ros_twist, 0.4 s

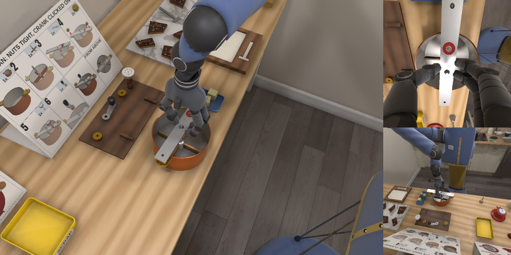R 701 -6 118, -2 3 -100, -100 -4 1, 27, tips 0 -25 175, 15 25 177, -15 25 177. Camera 467 454 901, 22 -50 -84, -86 -50 7

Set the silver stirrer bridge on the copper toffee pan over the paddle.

twist: {linear: {x: -0.001, y: -0.001, z: -0.003}, angular: {x: 0.00, y: 0.00, z: 0.00}}
gripper: {position: 0.013}
thumb: {thumb_x: 0.000, thumb_y: 0.000, thumb_z: 0.000}
index: {index_x: 0.000, index_y: 0.000, index_z: 0.000}
middle: {middle_x: 0.000, middle_y: 0.000, middle_z: 0.000}
